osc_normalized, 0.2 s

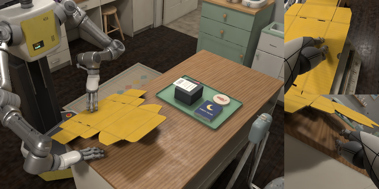R 758 -391 818, 15 25 -96, 35 89 29, 40, tips 30 104 101, 29 155 105, 5 166 110, -20 157 105. L 477 -15 832, -7 11 -99, -58 81 13, 39, tips 30 -104 101, 28 -152 109, 5 -167 110, -19 -157 105. Base. Camera 1418 -857 1822, -45 64 -62, 82 57 -1

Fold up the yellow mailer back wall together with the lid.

[0.035, 0.232, 0.001, 0.000, 0.000, 0.000, 0.24, 0.000, 0.000, 0.000, 0.000, 0.000, 0.000, 0.000, 0.000, 0.000, 0.000, 0.000, 0.000, 0.000, 0.000, 0.000, 0.000, 0.000, 0.000, 0.27, 0.000, 0.000, 0.000, 0.000, 0.000, 0.000, 0.001, -0.010, -0.013, 0.000, 0.000, 0.000, 0.000, 0.000, 0.000]
